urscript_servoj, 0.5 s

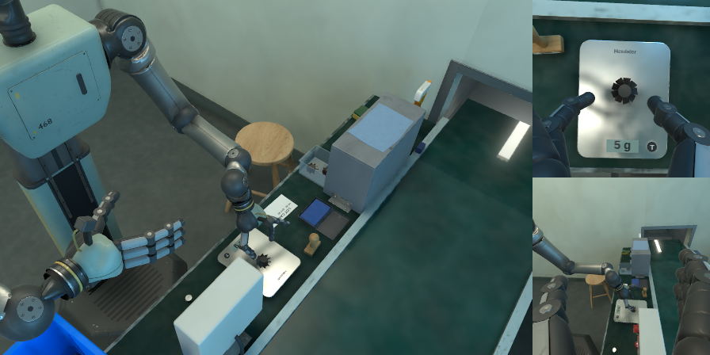R joints 77 48 -50 83 -65 55 143, 577 -117 612, -11 98 -15, 99 12 1, 126, tips 0 -75 145, 23 74 147, 0 74 147, -23 74 147. L joints 9 19 -10 98 -49 -70 150, 574 227 96, 44 0 -90, -4 -100 -1, 63, tips 0 41 145, 23 -102 129, 0 -40 147, -23 -102 129. Torso joints 837. Camera 1021 -353 1253, -40 52 -76, 78 63 3
servoj([1.3453, 0.8447, -0.8662, 1.4473, -1.1372, 0.9617, 2.4888]) # right
rq_move(0) # right
set_thumb([0.000, -0.075, 0.145]) # right
set_index([0.023, 0.074, 0.147]) # right
set_middle([0.000, 0.074, 0.147]) # right
set_ring([-0.023, 0.074, 0.147]) # right
servoj([0.1488, 0.3331, -0.1758, 1.7181, -0.8503, -1.2223, 2.6266]) # left
rq_move(128) # left
set_thumb([0.000, 0.041, 0.145]) # left
set_index([0.023, -0.102, 0.129]) # left
set_middle([0.000, -0.040, 0.147]) # left
set_ring([-0.023, -0.102, 0.129]) # left
set_torso([0.837])

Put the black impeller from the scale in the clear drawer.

servoj([0.1599, 0.3539, -0.2659, 1.6417, -0.6609, -1.1660, 2.5261]) # left
rq_move(159) # left
set_thumb([0.000, 0.037, 0.145]) # left
set_index([0.023, -0.101, 0.130]) # left
set_middle([0.000, -0.033, 0.146]) # left
set_ring([-0.023, -0.101, 0.130]) # left
